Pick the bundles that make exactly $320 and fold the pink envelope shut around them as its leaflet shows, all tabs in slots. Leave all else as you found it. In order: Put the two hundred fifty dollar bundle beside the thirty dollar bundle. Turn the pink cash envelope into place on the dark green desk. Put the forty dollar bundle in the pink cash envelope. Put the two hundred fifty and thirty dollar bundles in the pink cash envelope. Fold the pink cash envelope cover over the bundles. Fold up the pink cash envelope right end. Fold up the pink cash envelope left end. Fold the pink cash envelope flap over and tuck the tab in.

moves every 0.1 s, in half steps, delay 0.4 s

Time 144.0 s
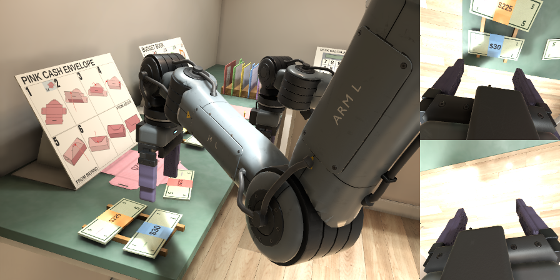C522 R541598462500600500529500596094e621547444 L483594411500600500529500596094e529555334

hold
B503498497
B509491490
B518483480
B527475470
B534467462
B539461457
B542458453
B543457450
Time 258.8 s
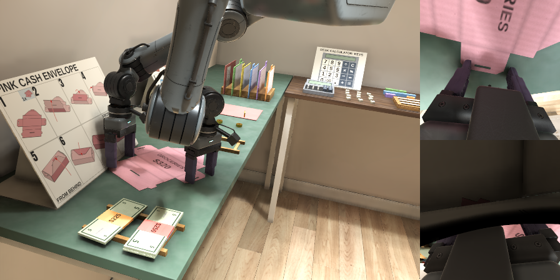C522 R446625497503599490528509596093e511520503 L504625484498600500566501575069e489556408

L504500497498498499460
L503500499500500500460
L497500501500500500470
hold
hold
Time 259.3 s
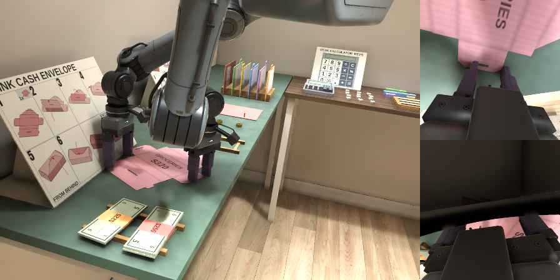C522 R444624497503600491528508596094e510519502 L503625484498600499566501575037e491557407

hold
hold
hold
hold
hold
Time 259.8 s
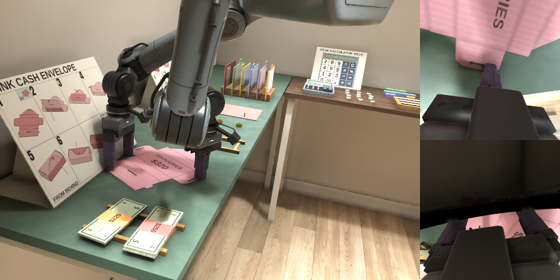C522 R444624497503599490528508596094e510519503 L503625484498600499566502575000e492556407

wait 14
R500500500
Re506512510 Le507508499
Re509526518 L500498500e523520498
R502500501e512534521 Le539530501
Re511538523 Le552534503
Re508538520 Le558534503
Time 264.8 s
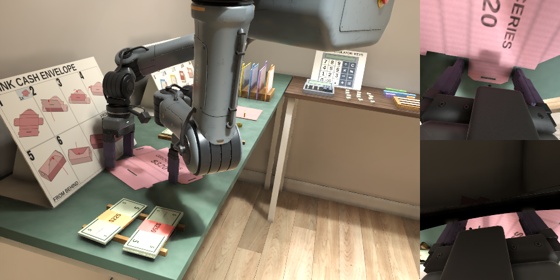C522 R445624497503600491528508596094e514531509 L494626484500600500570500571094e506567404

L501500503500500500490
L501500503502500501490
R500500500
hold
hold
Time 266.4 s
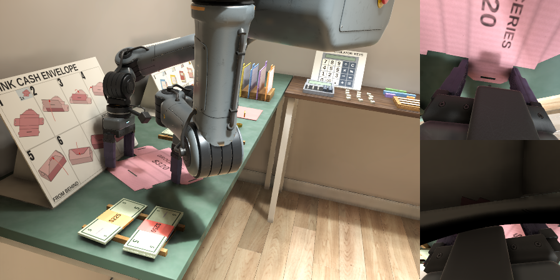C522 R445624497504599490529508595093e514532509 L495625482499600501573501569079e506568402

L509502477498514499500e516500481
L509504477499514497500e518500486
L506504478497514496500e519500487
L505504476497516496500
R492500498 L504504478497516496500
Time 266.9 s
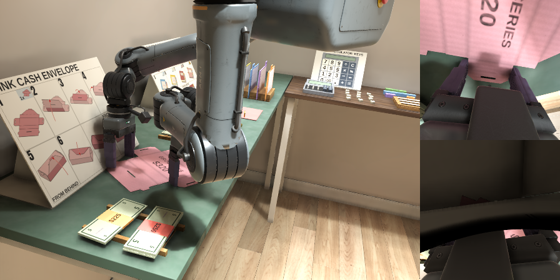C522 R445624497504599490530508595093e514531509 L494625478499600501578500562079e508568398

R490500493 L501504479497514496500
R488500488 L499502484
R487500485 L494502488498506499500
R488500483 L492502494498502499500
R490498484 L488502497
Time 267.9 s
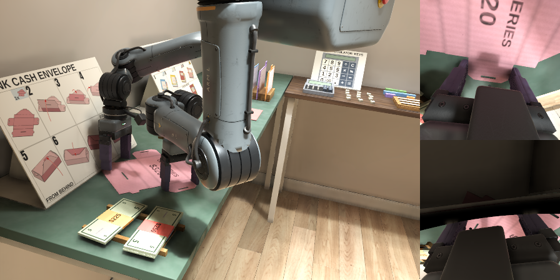C522 R443624493503599491529508595094e512531506 L490626471500600500584500554079e512568394

hold
hold
L498500504
hold
L496498503
L496498503502500501500
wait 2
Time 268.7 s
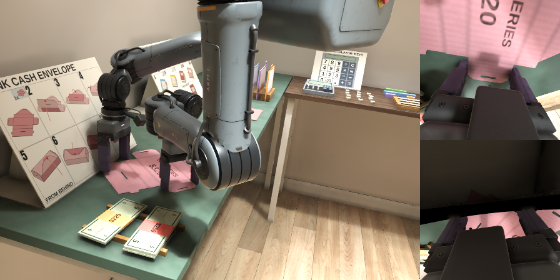C522 R443625491503599490528508596094e512531505 L490626471500600499584500554079e512568394

hold
R499502497
R498504499498504499500 L499500502
R498506499497504501500 L503500504500498500500
R498508499496504503500 L505500507500496500500
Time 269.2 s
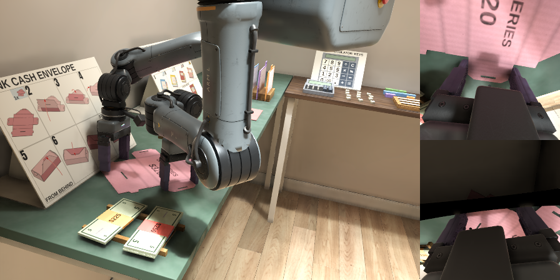C522 R443625492503600491528508596094e512531505 L490626471500600500584500555079e512568394

R498508499 L506498510500494500500
L505498507500496500500
L507498508500494500500
L509500509500494500500
L509500509501494498500
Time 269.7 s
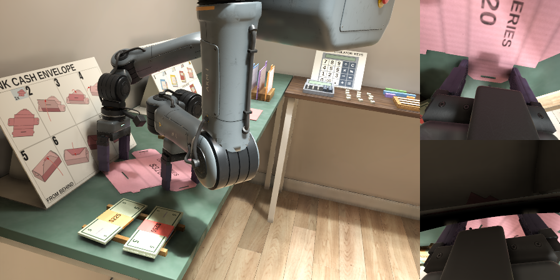C522 R442625492502600491531508595093e512531505 L491626472500600500582500557079e512568395

L511500510501494498500
L511500510501494498500
L514498509501494498500
L514500509501494498500
R498508499497504501500 L516500508502492496500
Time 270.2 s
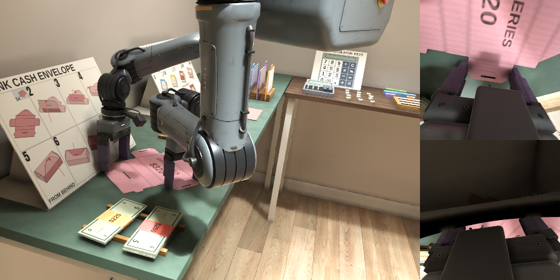C522 R442625492503600491530508595094e512531505 L492625474499600499579501561079e511568396

L516500508502492496500
L518502509502492496500
L518502509502490496500
L519502507
L519502507500492496500
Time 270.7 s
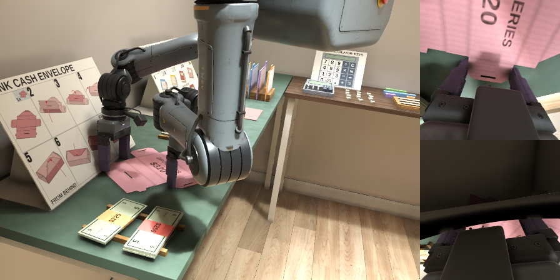C522 R443624492503599490528509596094e512531505 L493625476499600499577502564079e510568396

L520502509500490496500
L522502510501490494500
R494510499 L523502509501490494500
L523502509503490495500
L523502509503490495500
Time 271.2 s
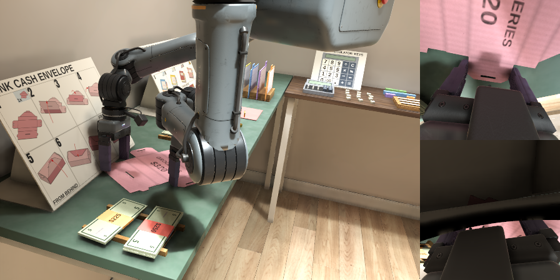C522 R443624492503599490526509596094e512531505 L494625478498600499574502567079e508568397

L524502509501490494500
L525502512501490494500
hold
hold
hold
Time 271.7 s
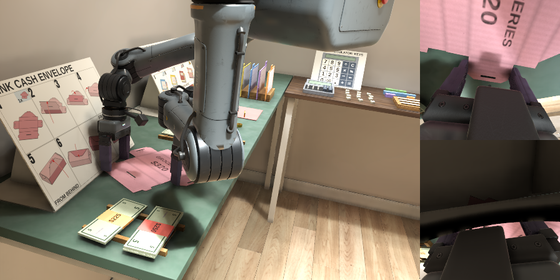C522 R443624492503599490525509596094e512531505 L495625480497600499571503570079e507568398

L522500504502494492500
L523500507502492492500
L523502509
L524502509503490495500
L524502509
L525502508502490492500
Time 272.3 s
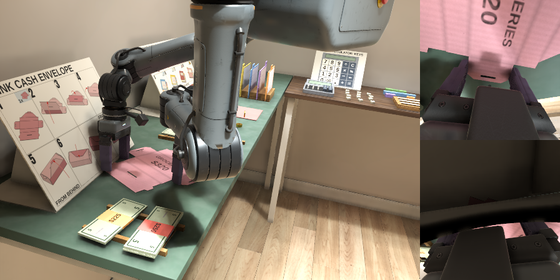C522 R443624492503599490524509597094e512531505 L496625481497600499570503572079e507568399

L525502508
L525502508503490493500
L526502510503490493500
L526502510502490492500
L526502510502490492500
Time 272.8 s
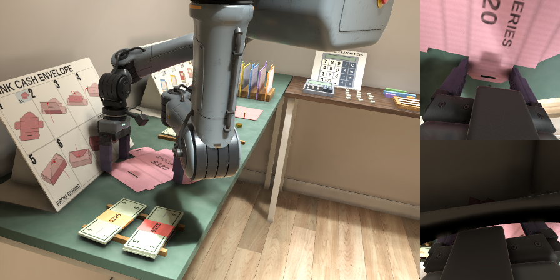C522 R443624492503599489524509597094e512531505 L496625482497600499568503574079e506568400

L527502508503490493500
L525502508
L525502508502492492500
L525502508502492492500
L526502506502492492500
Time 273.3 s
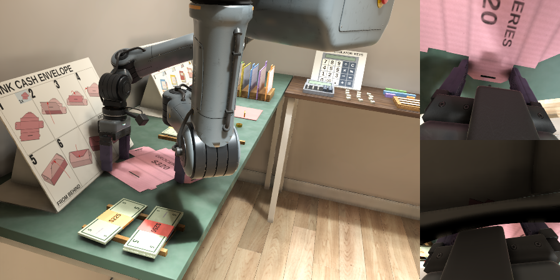C522 R443624492503599489523510597094e512531505 L497625484497600499565503576079e505568401

L526502506
hold
hold
hold
L525502503502494492500
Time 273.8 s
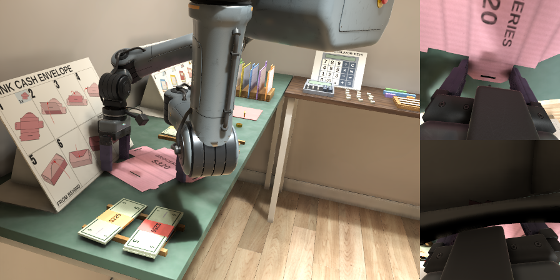C522 R443624492503599489524510597094e512531505 L497625485497600499563503578079e505568402

L528502507502492492500
L530502508
L530502508502492492500
L531502508502490492500
L531502508
L533502509502490492500
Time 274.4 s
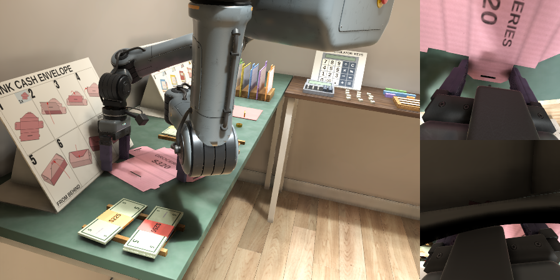C522 R443624492503599489524510597094e512531505 L498625486497600499562503578079e505568402

L533502509
L534502507503490490500
L536502508
L538502509503490490500
L538502509503490490500
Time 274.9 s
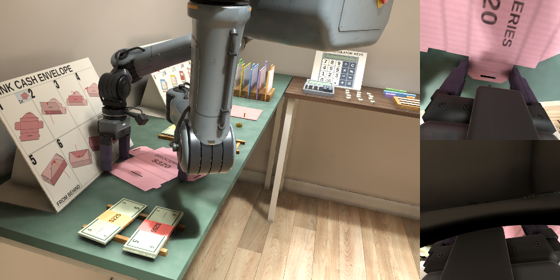C522 R443624492504599489524510597094e512531505 L498625487496600499560503580079e504568404

L538502509503490490500
L540502510503490490500
hold
hold
hold
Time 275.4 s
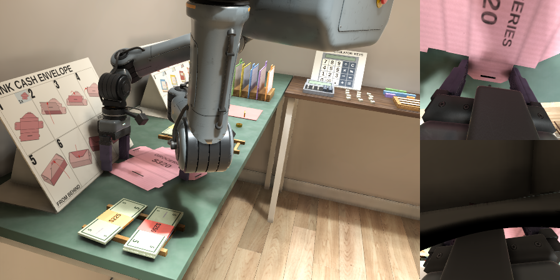C522 R443624492504599489524510597094e512531505 L498625489496600499557503582079e503567405

L539502506
L514502502499494497500
L498500504500496500500
L502500505
L502500505500498500500
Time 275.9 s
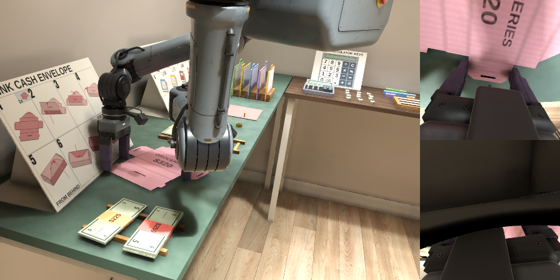C522 R443624492503599489526510596093e512530505 L502625490499600500555501583079e504567405

L500500504
L502500505500498500500
L502500505
L502500505500498500500
L501502503
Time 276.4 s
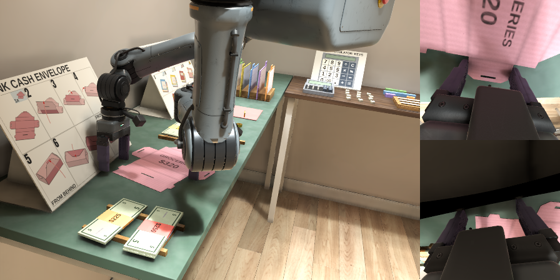C522 R442625492503600491530508595094e511530504 L504625491500600500552500586079e505567406

L502502501500498500500
L500500500
hold
hold
R507488499 L505500480500494500500
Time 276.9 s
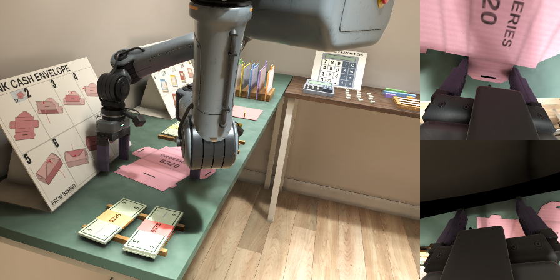C522 R442625492503600491530508595093e512530504 L505625493500600500550500586079e505567408

R515466501496500500492 L510500460500490500500
R523452509497496501500 L514500453500488500500
R525452521499492502500 L512500457500490500500
R527466533502486501500 L509502471500492500500
R523480540504480502500e509482551 L507502481
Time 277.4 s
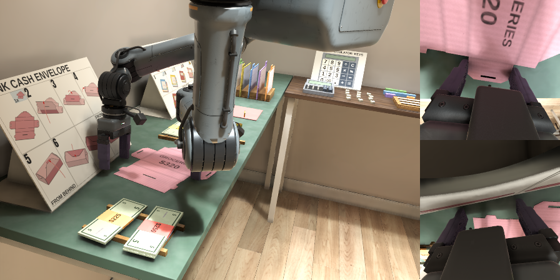C522 R443622492502599490530509595094e513531506 L506625490500600500547500588079e506567406

R522486542504478502500e505466564 L504500487500496500500
R525488545504478500500e508466562 L502502486500496500500
R535486557504472500500e520468569 L504504487500498500515
R549478583505458503500e537464589
R556478605507450503500e549452601 L501490503
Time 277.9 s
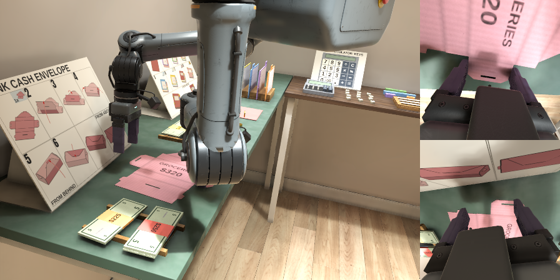C522 R450613499501600492518508598086e519534517 L509625481500600500541500591079e508568396

R558482610507446503500e550436599 L498476504
R555490608505442503500e545426586 L500460500
R548500607502436501500e541428566 L501446498
R546508613500432500500e540450550 L500446500
R541512613500430500500e542470538 L500460500
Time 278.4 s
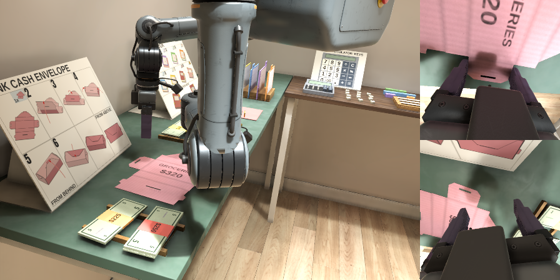C522 R462608521500600498481502598086e527523540 L509624480500600500539500592079e509568393

R540516610500430500500e540486528 L500476500
R539516609500432500500
R533514593502444501500 L500498500
R522508566502460501500 L500500500
R512506535500476500500
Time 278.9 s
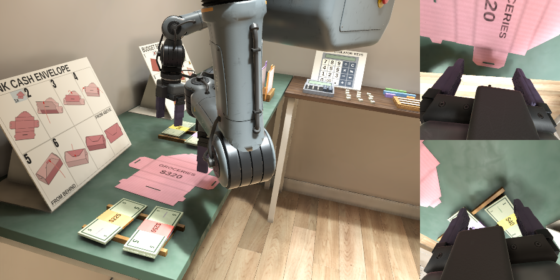C522 R475609551500600500426500567086e539508557 L509611479500600500539499592094e519567394

R505502513500490500500
hold
hold
hold
L497500501
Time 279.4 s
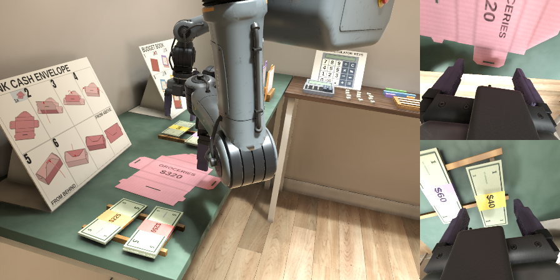C522 R482612570500600500406500533086e544506561 L509611479500600500539500592094e520567395

L495500502501502503500
L490500506505506504500
L484502510508510506500
L479502512510514507500
L474502512512518508500
L472502513513520511500e445506485
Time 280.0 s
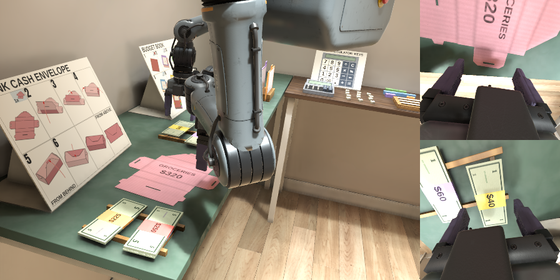C522 R482612570500600500406500533086e545505561 L508611480499600501540500591094e519567395

L467502513513524511500e432504481
R499500502 L463502513515528511500e426500478
L459502511515532514500e417496478
L456502508515534514500e412492476
L454504504513536515500e406484473
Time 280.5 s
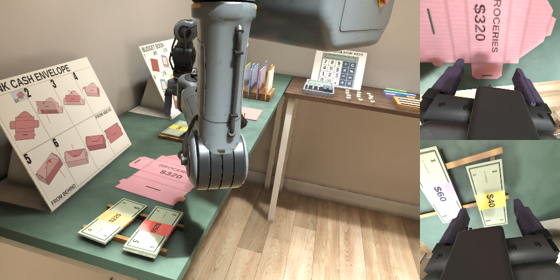C522 R482612570500600500406500533086e545505561 L502611483492599512555494583094e508568392

L450504498511538514500e403474471
L445504489509540513500e400466468
L443504480507542514500
L440504472505542513500e399448461
L436504463503540512500e400436459
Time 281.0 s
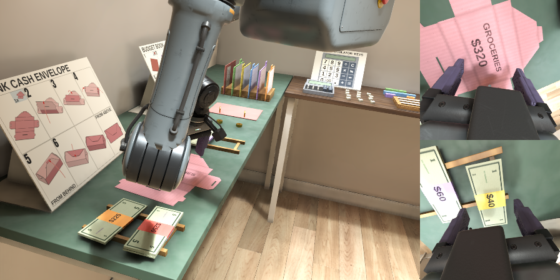C522 R482612570500600500406500533086e545506561 L489612485485595529579494560094e485566386

L431504454501538512500e408428456
L429500444497538510500e419420452
L430496433495536506500e427414449
L429492426496532505500e437408446
L430488420494528504500e450406443
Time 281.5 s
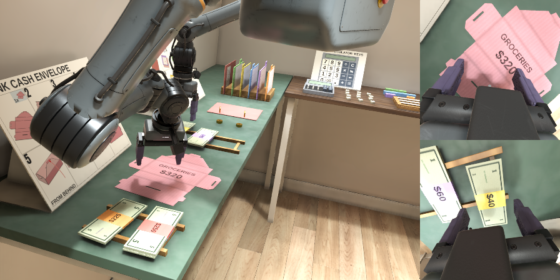C522 R482612570500600500406500533086e545506561 L472613478486591539597504525094e457553376

L432482414493526501500e463404442
R500500500 L438476413494522499500e475404441
L445472412495520497500e487408438
L453468413497516496500e500414440
L461464419498512495500e510422443
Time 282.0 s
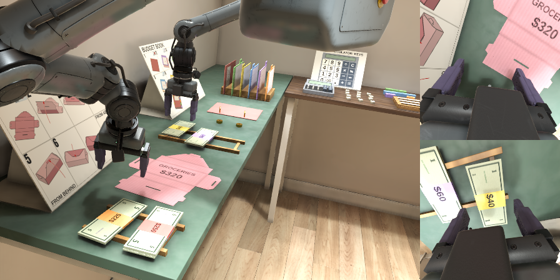C522 R482612570500600500406500533086e545505561 L453611458493592538599510493094e438529361

L468462423499510493500e519428442
L476462429502506492500e528436442
L486462436503504493500e532444447
L493464441505504494500e536450453
L496466452508502493500
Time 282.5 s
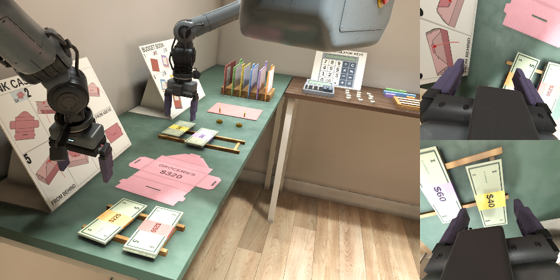C522 R481612570500600500406500533086e545506561 L439602434502593536597506477094e435504344

L500468458508502493500
L503470466508502493500
Re500502500 L504474473509500495500e536482471
L506478478508500497500
L507482486506500496500
